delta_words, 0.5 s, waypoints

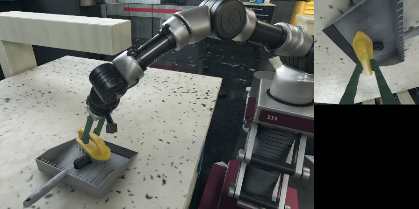R -209 444 579, -36 88 32, -66 0 -75, 23. Camera 1309, 1 48 87, 100 -2 0

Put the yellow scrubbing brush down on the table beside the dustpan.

R right 44 up 15 away 92 close 22
